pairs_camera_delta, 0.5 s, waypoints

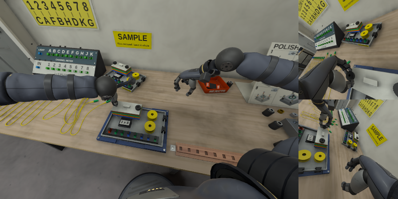R 167 -43 520, 0 67 74, -71 -53 47, 40, tips 14 19 124, 24 74 125, 6 74 125, -10 40 66, -21 39 60. L -187 15 565, 0 67 74, 51 64 -58, 22, tips 15 -28 124, 24 -66 125, 7 -65 125, -10 -43 56, -22 -42 51. Base. Head -15 48. Camera 1333, 0 -67 -74

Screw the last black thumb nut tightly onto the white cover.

R: position x=+0 y=-1 z=+0 rotation rx=+0.0 ry=+0.5 rz=+0.2 grip=+1 index index_x=+0 index_y=+0 index_z=+0 middle middle_x=+0 middle_y=+0 middle_z=+0 ring ring_x=+0 ring_y=+0 ring_z=+0 little little_x=+0 little_y=+0 little_z=+0 | L: position x=+0 y=+5 z=+6 rotation rx=+0.0 ry=+0.1 rz=+0.1 grip=-14 thumb thumb_x=+2 thumb_y=-14 thumb_z=-4 index index_x=-1 index_y=+8 index_z=-2 middle middle_x=+0 middle_y=+5 middle_z=-2 ring ring_x=+0 ring_y=+0 ring_z=+0 little little_x=+1 little_y=+1 little_z=+1 | base forward=+0 left=+0 turn_left=+0.0 | head pan=+0.4 tilt=-0.2
